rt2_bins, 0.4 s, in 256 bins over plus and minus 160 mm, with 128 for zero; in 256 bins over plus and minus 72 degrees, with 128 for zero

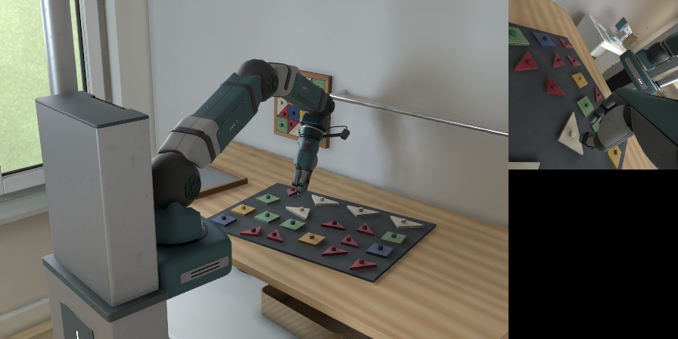R 576 153 79, -2 12 -99, -89 -45 -3, 13, tips 15 27 125, 15 66 125, 6 43 75. Base. Camera -555 -965 710, 61 71 -34, 76 -65 0

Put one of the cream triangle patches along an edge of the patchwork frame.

0 129 131 118 126 129 126 222 128 128 128 128 128 128 128 128 128 128 128 128
